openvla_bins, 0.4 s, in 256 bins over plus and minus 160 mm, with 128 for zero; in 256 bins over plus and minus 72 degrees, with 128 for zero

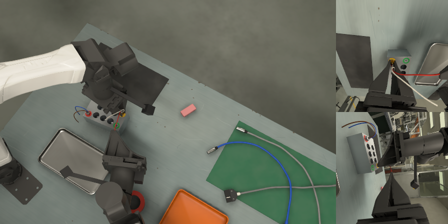R -138 56 883, 12 -89 45, 1 -45 -89, 0. L -126 1 959, 0 36 93, -60 75 -29, 9. Camera 962, 0 -35 -94

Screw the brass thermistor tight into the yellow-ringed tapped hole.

128 128 128 128 128 128 0 128 128 128 129 130 132 18
